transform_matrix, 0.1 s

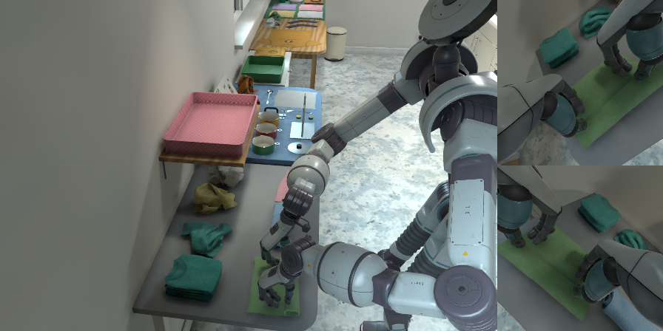R 513 228 778, -27 -3 -96, 93 25 -27, 14, tips 21 41 153, 30 75 154, 6 76 154. L 498 389 776, -28 -1 -96, -96 10 27, 14, tips 21 -41 153, 30 -75 154, 6 -76 155. Base. Camera 456 1285 1892, 13 -82 -56, -99 -15 -1
right matrix: -0.246 0.930 -0.274 0.513 0.968 0.248 -0.025 0.228 0.045 -0.272 -0.961 0.778; gripper: 0.014; thumb: 0.021 0.041 0.153; index: 0.030 0.075 0.154; middle: 0.006 0.076 0.154
left matrix: -0.093 -0.956 -0.277 0.498 -0.995 0.100 -0.010 0.389 0.037 0.275 -0.961 0.776; gripper: 0.014; thumb: 0.021 -0.041 0.153; index: 0.030 -0.075 0.154; middle: 0.006 -0.076 0.155
base: 0.000 0.000 0.000

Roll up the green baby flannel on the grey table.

right matrix: -0.248 0.952 -0.181 0.516 0.968 0.249 -0.017 0.228 0.029 -0.179 -0.983 0.777
left matrix: -0.095 -0.979 -0.181 0.501 -0.995 0.097 -0.003 0.389 0.021 0.180 -0.983 0.776; index: 0.030 -0.075 0.155
